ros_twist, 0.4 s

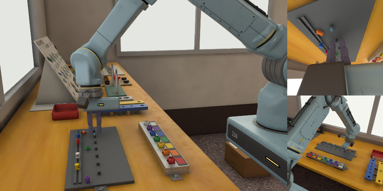R 608 -83 33, 0 16 -99, -100 4 0, 11. Base. Camera 626 693 321, -20 -95 -24, -98 21 -1

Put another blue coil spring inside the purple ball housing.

twist: {linear: {x: -0.002, y: 0.000, z: -0.007}, angular: {x: 0.00, y: 0.00, z: 0.00}}
gripper: {position: 0.011}
cmd_vel: {linear: {x: 0.000, y: 0.000}, angular: {z: 0.000}}
